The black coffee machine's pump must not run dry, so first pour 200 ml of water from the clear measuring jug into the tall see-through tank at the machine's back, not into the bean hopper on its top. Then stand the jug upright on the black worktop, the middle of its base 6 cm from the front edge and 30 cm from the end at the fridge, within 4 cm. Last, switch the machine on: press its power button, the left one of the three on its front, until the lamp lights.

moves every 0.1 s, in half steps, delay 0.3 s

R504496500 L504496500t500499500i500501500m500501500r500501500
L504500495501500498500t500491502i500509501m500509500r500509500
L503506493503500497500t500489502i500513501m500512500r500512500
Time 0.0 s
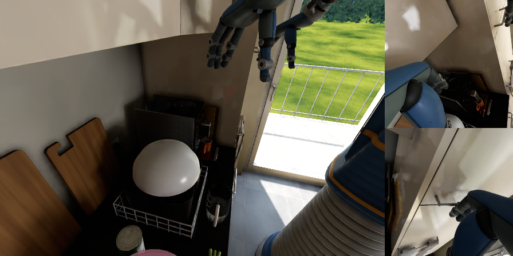C532 R607542488500600500447500585154t526483696i537667699m507668700r478668694e730440474 L537532393500600500553500415154t526517696i537333698m507332700r478331694e645430391

L502518484507500492500t500484501i500514501m500512500r500512500
R503498497 L499532476513498488500t500488500i500512500m500512500r500512500
L498548462521498480500t500491499i500511500m500512500r500512500e394488463
L495562453527496476500t500491500i500509500m500512500r500512500e358502472
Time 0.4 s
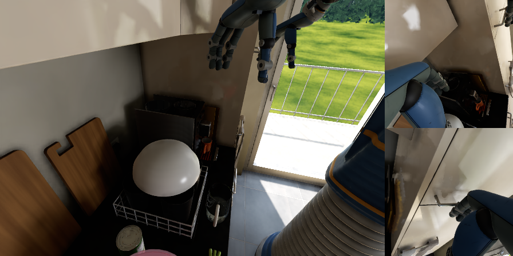C532 R607542488500600500447500585154t526483696i537667699m507668700r478668694e730440474 L537534393502600502553500415134t527505699i537347700m507344700r478343694e643429390

L494574446530496473500t500495500i500502500m500501500r500506500e329520485
L493580443531494472500t500484501i500507501m500503500r500504500e313540489
L496582442531492472500t500497500i500502500e311548471
L498584441532490470500t500488500i500508500m500507500e311562460
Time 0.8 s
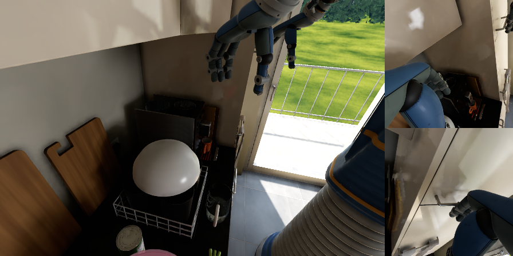C532 R607542487500600500447500585154t526483696i537667699m507668700r478668694e730440474 L537544386515598517554506416110t527493698i537358700m507357700r478357694e622428383

L498582441531490472500t500506499i500498499m500502500e321568442
L499584439530488473500e327580436
L498582441531486478500e345580413
L500584442531482478500e362580394
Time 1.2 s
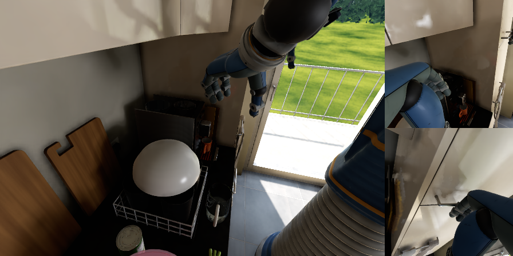C532 R607542488500600500447500585154t526483696i537667699m507668700r478668694e731439474 L536559377530588537560513421096t527484698i537363700m507360700r478358694e589437375

L502586442530480480500t500501500
L502586442527478481500
L504588441526476483500
L504590443526474485500
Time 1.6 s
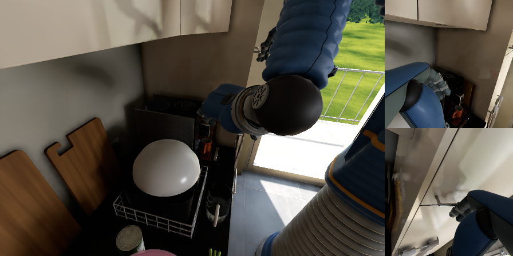C532 R607542488500600500447500585154t526483696i537667699m507668700r478668694e731440474 L535573368537574557569519430106t527491698i537359699m507359699r478358694e563450356

L504596441526470485500
L506598442525468486500
L506600442525466486500
L508600443522464489500e468628371
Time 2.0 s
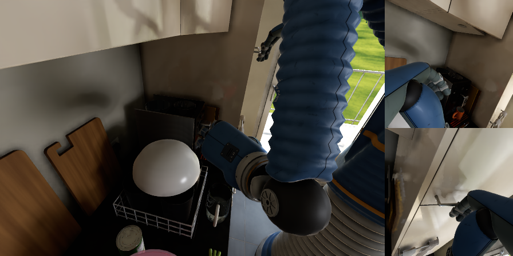C532 R607542488500600500447500585154t526483696i537667699m507668700r478668694e731440475 L535589359535558574581522445106t527491698i537359699m507359699r478358694e547469332

L507600445520464489500e481628378
L511600446517462490500
L510598448515460491500
L510600450512458492500
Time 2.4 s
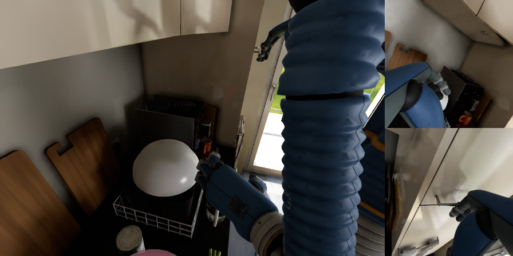C532 R607542488500600500447500585154t526483696i537667699m507668700r478668694e731440475 L535607349521542588592522467106t527491698i537359699m507359699r478358694e540493308

L510598450509458493500
L511594453507458492500
L509586456506460491500
L509574463505466493500
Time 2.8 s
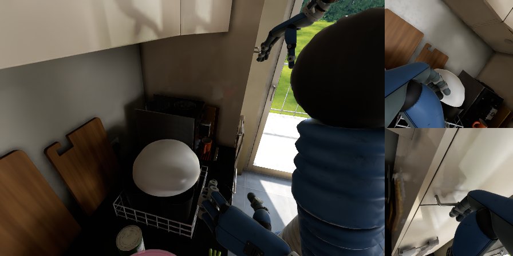C532 R607542488500600500447500585154t526483696i537667699m507668700r478668694e731440475 L535624341501532595598519493106t527491698i537359699m507359699r478358694e541516291

L505558472502474494500
L504538480502482496500
L503520488499488497500
L504506495
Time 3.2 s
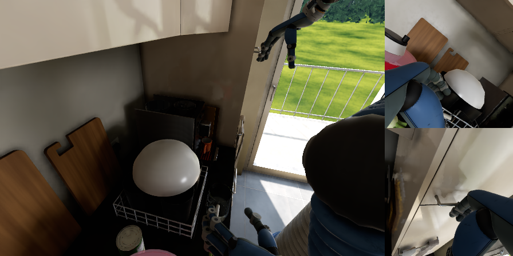C532 R607542488500600500447500585154t526483696i537667699m507668700r478668694e731440475 L535638333481527594598514515106t527491698i537359699m507359699r478358694e546534281

hold
hold
hold
hold
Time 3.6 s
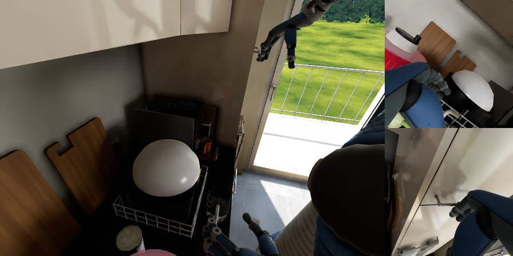C532 R607542488500600500447500585154t526483696i537667699m507668700r478668694e731440475 L534642332476527593597513521106t527491698i537359699m507359699r478358694e547537279

L503498499
L502500501
L501504507
L497512518
L494526532
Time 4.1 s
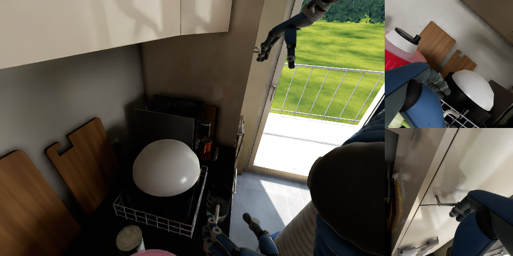C532 R607542488500600500447500585154t526483696i537667699m507668700r478668694e731440475 L534642332477528593597513520106t527491698i537359699m507359699r478358694e547537280

L490538546
L490546556
L493546564
L500540565
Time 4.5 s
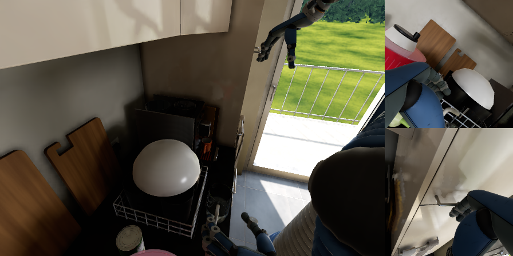C532 R607542488500600500447500585154t526483696i537667699m507668700r478668694e731440475 L533645336477527593597513520106t527491698i537359699m507359699r478358694e548541278

L504532564
L506524561
L502516555e509522493
L501510541e511514489
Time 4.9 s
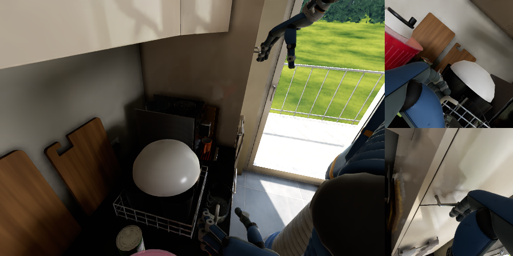C532 R607542488500600500447500585154t526483696i537667699m507668700r478668694e731440475 L532654347477527594597513520106t527491698i537359699m507359699r478358694e550549277

L498506525
hold
hold
hold
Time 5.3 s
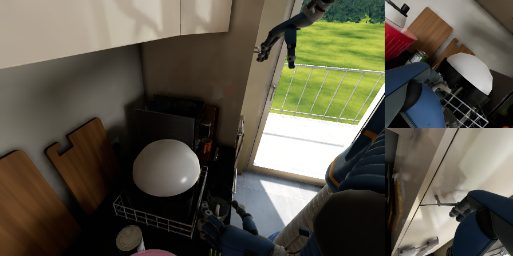C532 R607542488500600500447500585154t526483696i537667699m507668700r478668694e731440475 L532657357477527593597513520106t527491698i537359699m507359699r478358694e552553275

hold
hold
hold
L505494498
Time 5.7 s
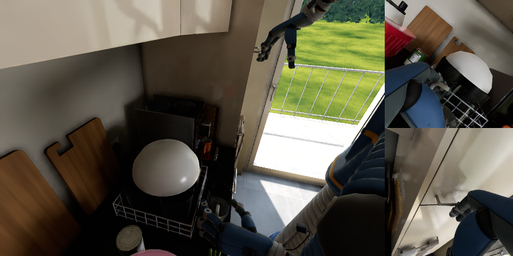C532 R607542488500600500447500585154t526483696i537667699m507668700r478668694e731440475 L531658357477528593597513520106t527491698i537359699m507360699r478358694e552552275

L507494499
hold
hold
hold
Lt500494500i500506500m500505500r500505500
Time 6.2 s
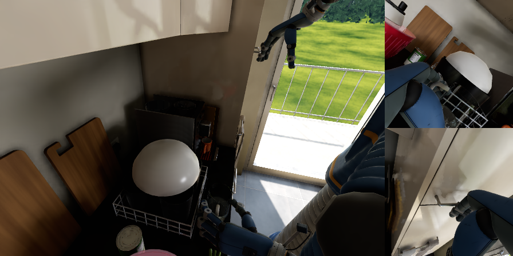C532 R607542488500600500447500585154t526483696i537667699m507668700r478668694e731440475 L532657357477528593597513520106t527491698i537359699m507359699r478358694e552552275

hold
Lt500494500i500506500m500505500r500505500
Lt500495500i500501500m500505500r500505500
Lt500495500m500505500r500505500
Lt500495500m500505500r500505500
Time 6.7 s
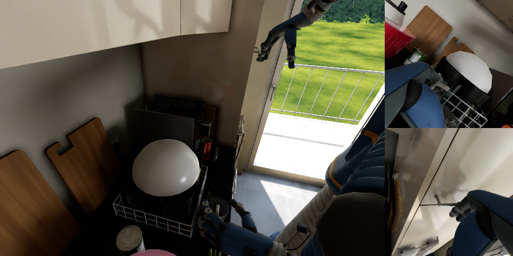C532 R607542488500600500447500585154t526483696i537667699m507668700r478668694e731440475 L532658357477528593597513520096t527486698i537364699m507364700r478363694e552552275

Lt500496500m500505500r500505500
Lt500495500i500504500m500501500
Lt500483499i500511500m500504499
Lt501472497i500517499m500507498
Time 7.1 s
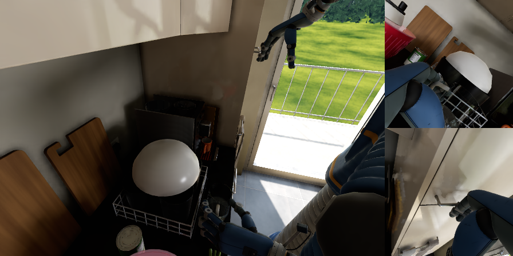C532 R607542488500600500447500585154t526483696i537667699m507668700r478668694e731440475 L532657357477528593597513520090t527482698i537364699m507368700r478369694e552552275

Lt502470496i500517499m500509498
Lt502470496i500519499m500511498r500502500
Li500520499
hold
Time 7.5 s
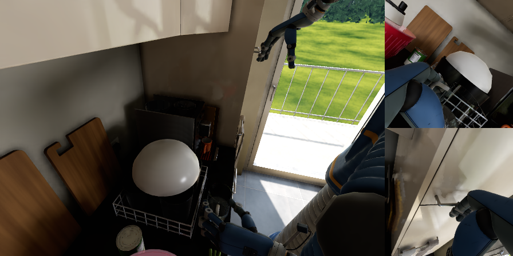C532 R607542488500600500447500585154t526483696i537667699m507668700r478668694e731440475 L532658357477528593597513520086t527479698i537365699m507368699r478371694e552552275

Lr500504500
hold
L504494500
L504488500
